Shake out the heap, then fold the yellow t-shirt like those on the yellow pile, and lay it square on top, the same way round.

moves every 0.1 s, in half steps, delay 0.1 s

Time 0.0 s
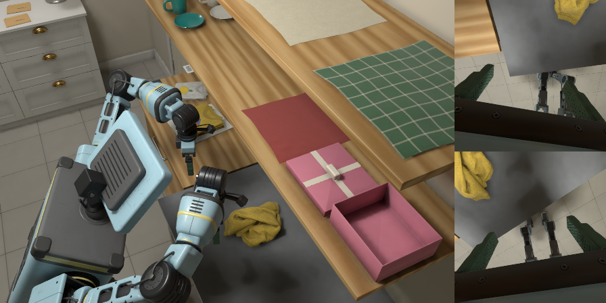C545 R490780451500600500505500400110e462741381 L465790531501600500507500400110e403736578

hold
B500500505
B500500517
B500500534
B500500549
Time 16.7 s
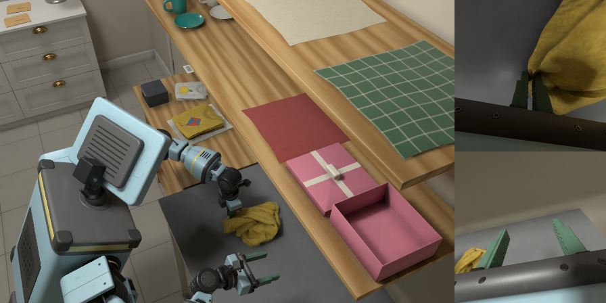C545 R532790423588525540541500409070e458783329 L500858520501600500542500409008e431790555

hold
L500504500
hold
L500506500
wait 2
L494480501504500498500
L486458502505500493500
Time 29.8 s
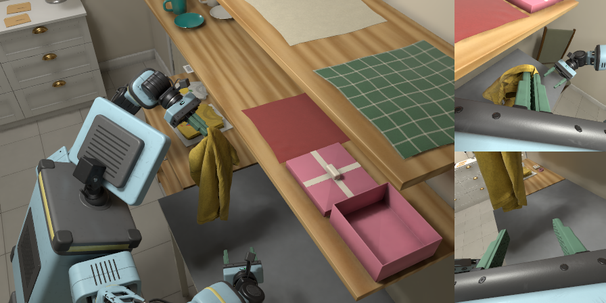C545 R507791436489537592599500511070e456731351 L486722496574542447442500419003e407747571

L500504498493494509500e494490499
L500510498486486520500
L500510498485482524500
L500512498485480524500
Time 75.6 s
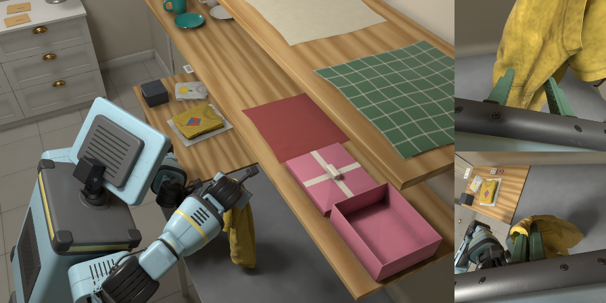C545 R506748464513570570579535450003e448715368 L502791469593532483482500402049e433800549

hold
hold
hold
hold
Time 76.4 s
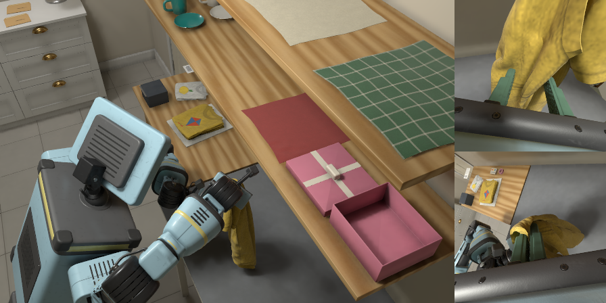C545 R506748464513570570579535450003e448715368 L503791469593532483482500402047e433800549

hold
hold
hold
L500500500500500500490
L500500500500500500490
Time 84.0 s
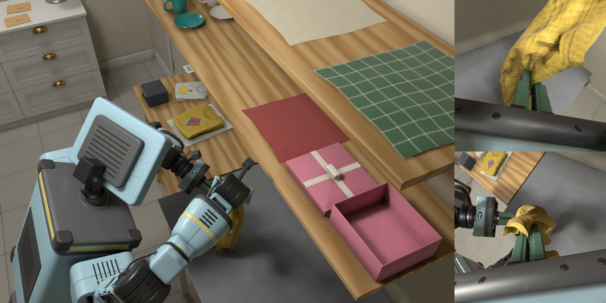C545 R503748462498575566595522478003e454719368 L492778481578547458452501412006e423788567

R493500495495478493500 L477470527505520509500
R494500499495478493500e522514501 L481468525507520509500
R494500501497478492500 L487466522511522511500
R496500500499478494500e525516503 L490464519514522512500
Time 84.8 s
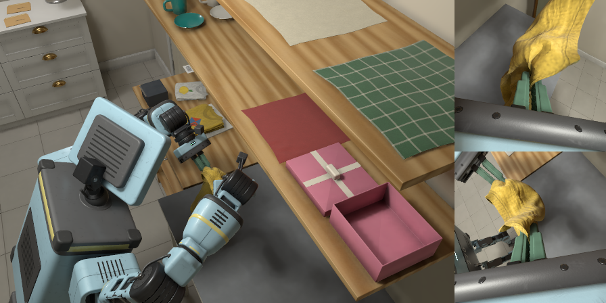C545 R500748461486578560599510510003e461723369 L485763491553565445427502432006e419775570

R496500502499478492500 L489462522515524510500
R496500500499478492500 L489462522513522510500
R494502501497476492500 L489462522513522510500
R494500503497476492500 L489460524515522510500
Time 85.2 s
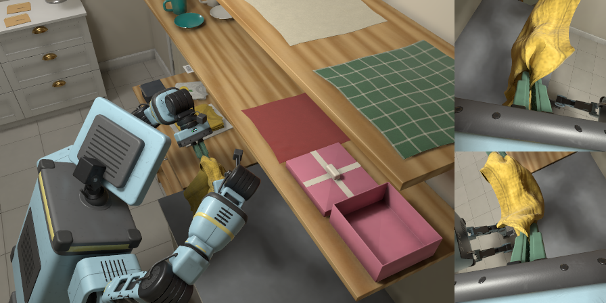C545 R499748461481580556596505527003e465726372 L483755496538575445416502446006e421766566

R494500503499478494500 L491464521513522510500
R498500500500486496500 L494478513507514507500
hold
L500500502502500500500
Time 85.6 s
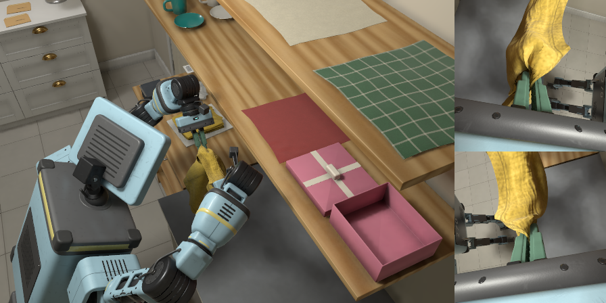C545 R498748462476582552592501540003e467726375 L481748500524581447409500458006e423758560

R498500500
hold
L500500500
hold
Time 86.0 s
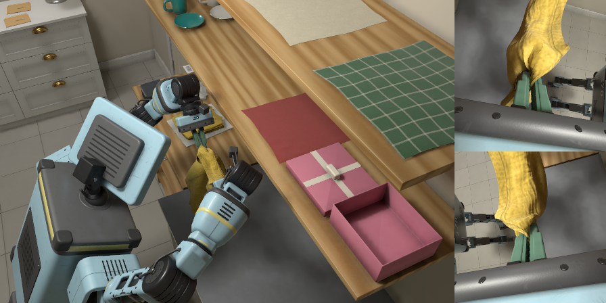C545 R498748462476582552591501541003e467726375 L481748501524582448409500459006e423758560

hold
hold
hold
hold
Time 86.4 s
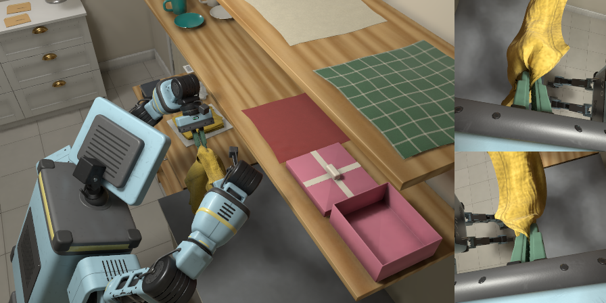C545 R498748462476582552591501541003e467726375 L481748501524582448409500459006e423758560

hold
hold
hold
hold
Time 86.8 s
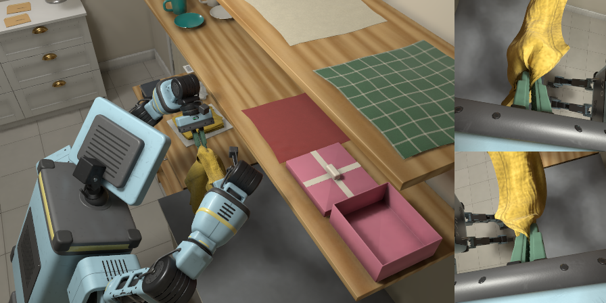C545 R498748462476582552591501541003e467726375 L481748501524582448409500459006e423758560

hold
hold
hold
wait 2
L499500504
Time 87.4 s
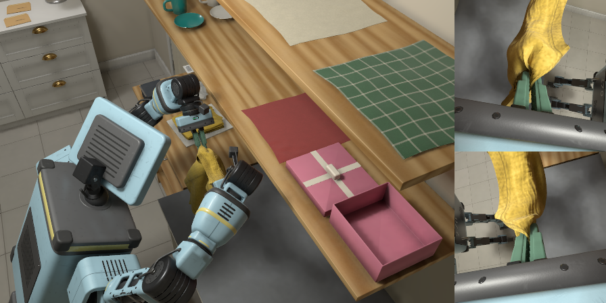C545 R498748462476582552591501541003e467726375 L481748501524582448409500459006e423758560

L495500509
L495500511
L496498513
L496498513
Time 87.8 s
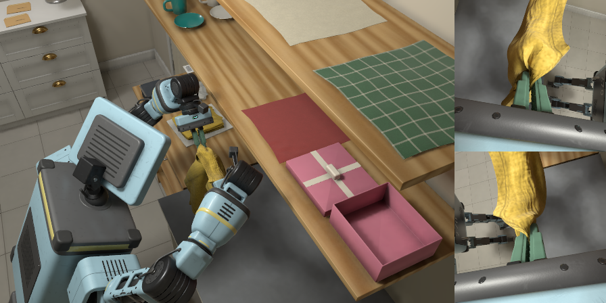C545 R498748462476582552591501541003e467726375 L480748502524582448409500459006e422758561

L493500511500500500495
L495502509
L495500511
L495500511
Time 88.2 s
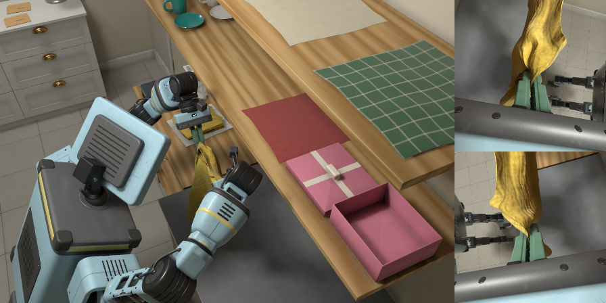C545 R498748462476582552591501541003e467726375 L479748504524582448409500459004e421759563

L495500511
L495500511
L495498511
L495498511
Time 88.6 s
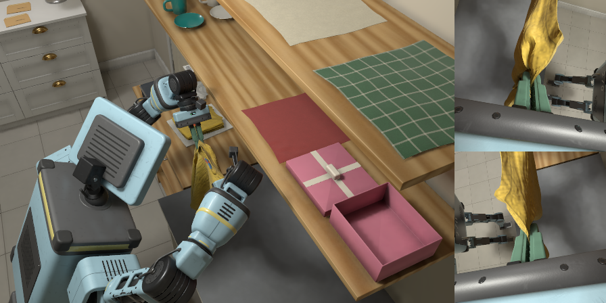C545 R498748462476582552591501541003e467726375 L478748507524582448409500459004e420759564

L495500511
L497500506
hold
hold
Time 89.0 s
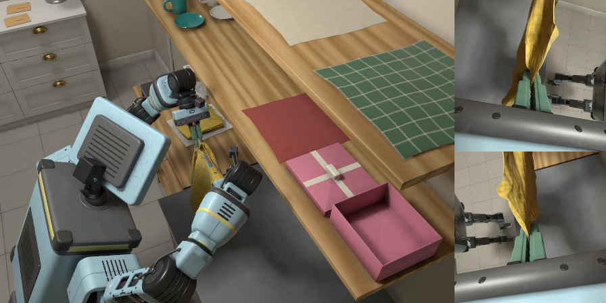C545 R498748462476582552591501541003e467726375 L477748508524582448409500459004e420760565

hold
hold
hold
hold
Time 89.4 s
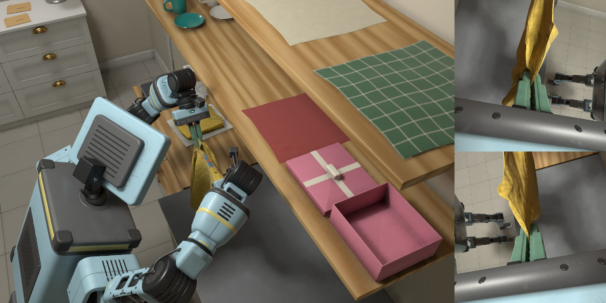C545 R498748462476582552591501541003e467726375 L477748508524582448409500459004e420760565

hold
hold
hold
hold
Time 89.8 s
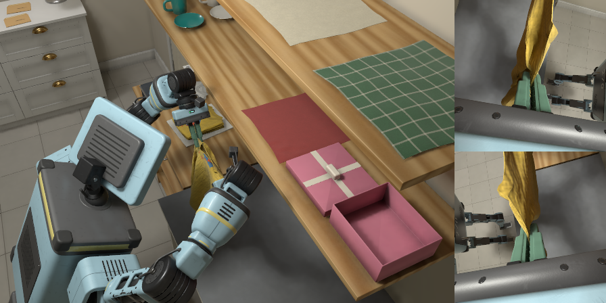C545 R498748462476582552591501541003e467726375 L477748508524582448409500459004e420760565

hold
hold
hold
hold
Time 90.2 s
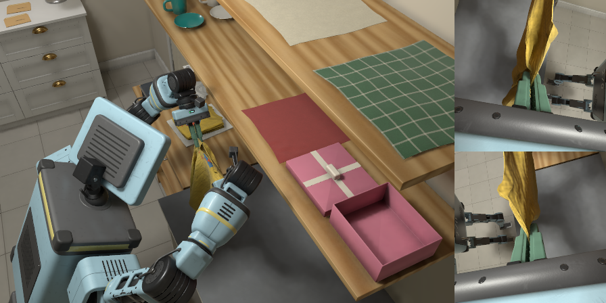C545 R498748462476582552591501541003e467726375 L477748508524582448409500459004e420760565

hold
hold
hold
hold
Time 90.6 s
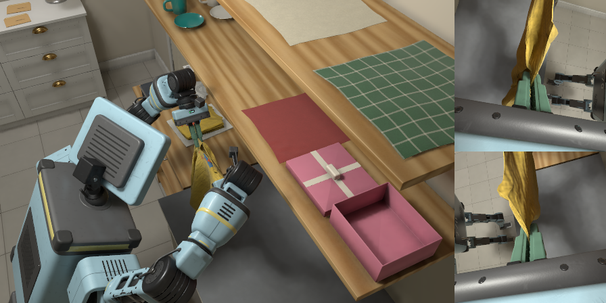C545 R498748462476582552591501541003e467726375 L477748508524582448409500459004e420760565

hold
hold
hold
hold
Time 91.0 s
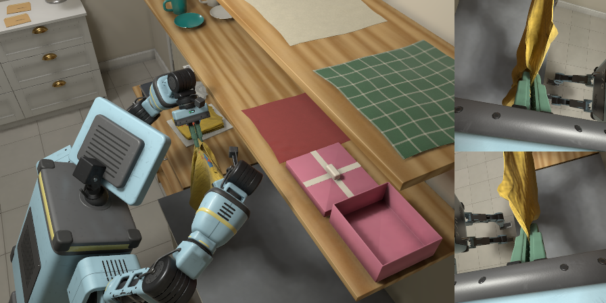C545 R498748462476582552591501541003e467726375 L477748508524582448409500459004e420760565

hold
Le493496505
L498500502
L497500506e491490507
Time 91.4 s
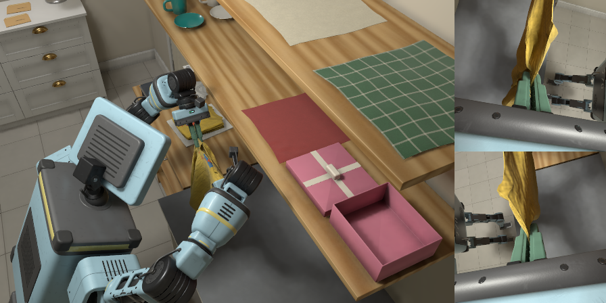C545 R498748462476582552591501541003e467726375 L477748508524582448409500459004e419759566

L495500509e489492509
L495500509e489492509
L495500509e489492509
L495498509
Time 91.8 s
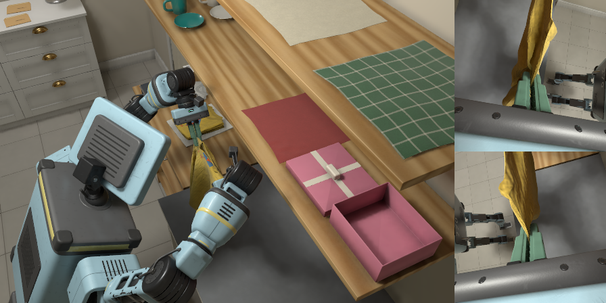C545 R498748462476582552591501541003e467726375 L476748510524582448409500459004e417758567

L497498508
L497500510
L495500511
L495500511
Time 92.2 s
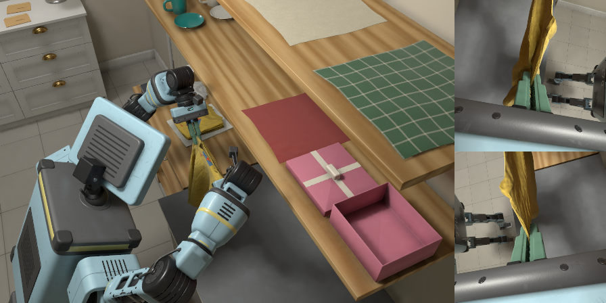C545 R498748462476582552591501541003e467726375 L476748512524582448409500459004e416758569

L495500511
L495500511
L495498511
L495498511
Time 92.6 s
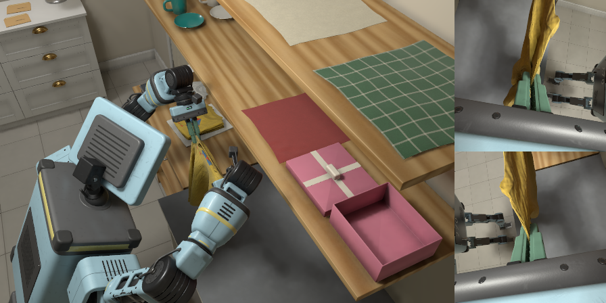C545 R498748462476582552591501541003e467726375 L475748513524582448409500459004e415758570

L495498511500498502500
R500500500 L500500500500500500500
hold
hold
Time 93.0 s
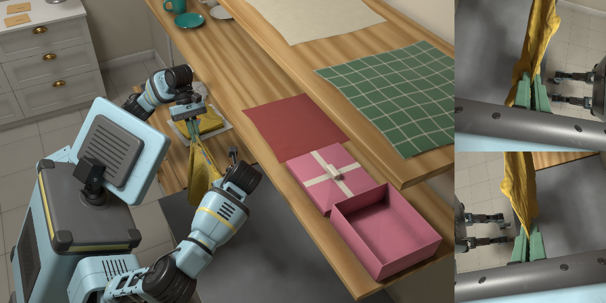C545 R498748463476582552591501541003e467726375 L474748514524582448409500458004e414758570

hold
hold
hold
hold
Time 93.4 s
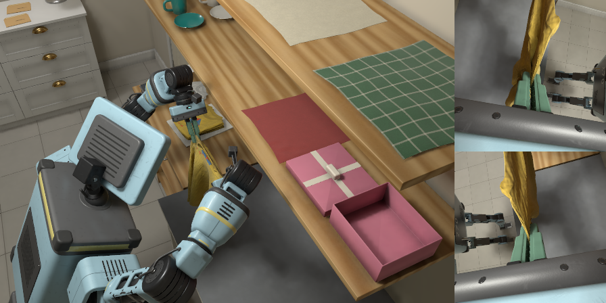C545 R498748463476582552591501541003e467726375 L474748514524582448409500459004e415758570

hold
hold
hold
hold
hold
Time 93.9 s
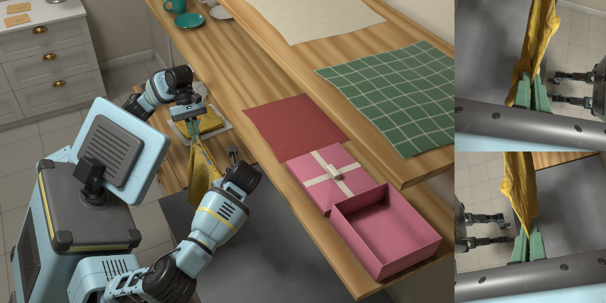C545 R498748463476582552591501541003e467726375 L474748514524582448409500459004e415758570

hold
hold
L508516485496498499500
L516534470492498497500
L515548472487500496500
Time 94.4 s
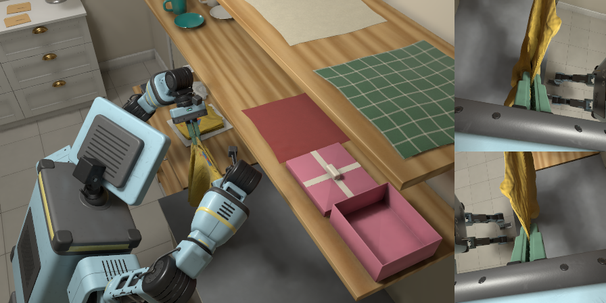C545 R498748463476582552591501541003e467726375 L475750511525581446409500458004e415759570

L510550483483500494500
L506554487481500492500
L504554487481500492500
L506554487483500492500
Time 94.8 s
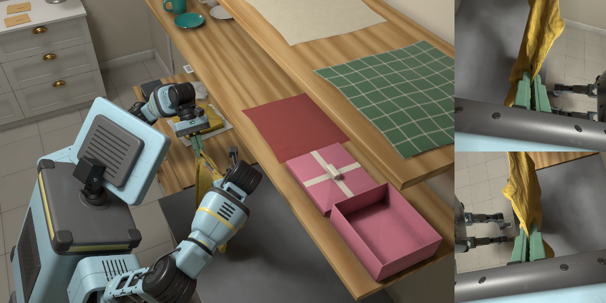C545 R498748462476582552591501541003e467726375 L478762507529572437409500458004e415771574

L508554485483500492500e482558520
L511554476481500492500
L512552470479500493500
L516550466479500491500
